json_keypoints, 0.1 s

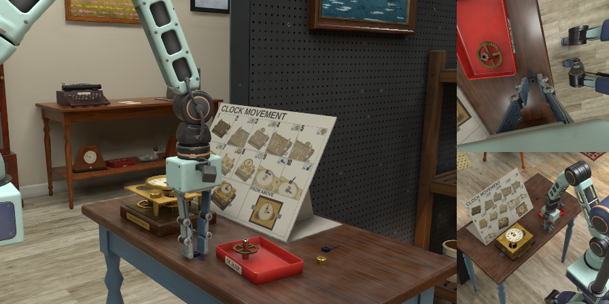R 429 -42 22, 1 0 -100, -100 -9 -1, 24. Base. Camera -32 -847 395, 55 81 -19, 83 -56 1
{"arm": {"points": [427.7, -42.4, 142.0, 450.4, -40.3, 22.2, 407.0, -44.2, 21.8]}, "base": [0.0, 0.0, 0.000]}

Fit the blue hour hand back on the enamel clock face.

{"arm": {"points": [427.7, -42.3, 142.0, 443.0, -40.9, 22.1, 414.5, -43.5, 21.8]}, "base": [-0.1, -0.1, 0.000]}
